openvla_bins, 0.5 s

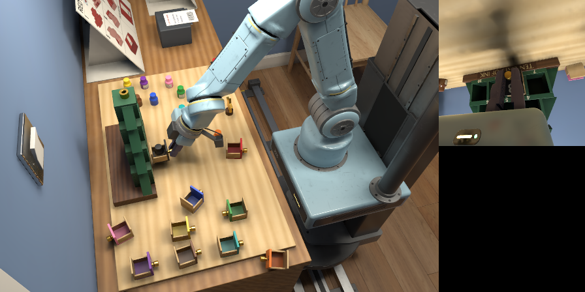R -120 13 1014, -46 62 64, 21 78 -59, 11. Camera 1678, 0 -61 -79

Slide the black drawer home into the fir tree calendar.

118 130 126 128 128 128 0
